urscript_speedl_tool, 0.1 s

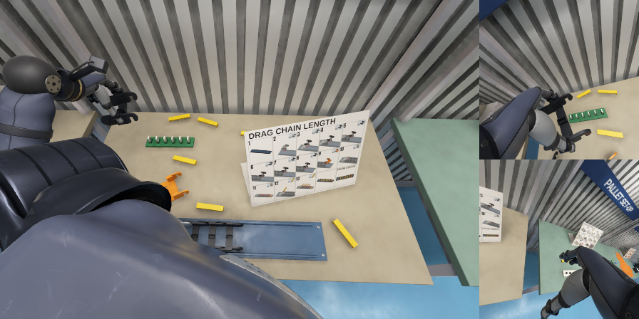R 582 336 19, 0 100 0, 55 0 84, 96, tips 15 -12 123, 21 106 124, 4 106 125, -13 107 122, -28 104 102. L -340 425 426, 18 98 7, 28 2 -96, 85, tips 15 3 125, 24 -98 126, 6 -98 126, -10 -43 56, -22 -42 51. Base. Camera 758, 0 86 51, 100 0 0

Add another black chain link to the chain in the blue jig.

speedl(in_tool([0.000, 0.000, 0.000, 0.00, 0.00, 0.00]), a=5) # right
rq_move(0) # right
set_thumb([0.000, 0.000, 0.000]) # right
set_index([0.000, 0.000, 0.000]) # right
set_middle([0.000, 0.000, 0.000]) # right
set_ring([0.000, 0.000, 0.000]) # right
set_little([0.000, 0.000, 0.000]) # right
speedl(in_tool([0.142, 0.136, 0.030, -0.21, 0.03, 1.44]), a=5) # left
rq_move(68) # left
set_thumb([0.000, 0.000, 0.000]) # left
set_index([0.000, 0.000, 0.000]) # left
set_middle([0.000, 0.000, 0.000]) # left
set_ring([0.000, 0.000, 0.000]) # left
set_little([0.000, 0.000, 0.000]) # left
set_base([0.000, 0.000, 0.00])
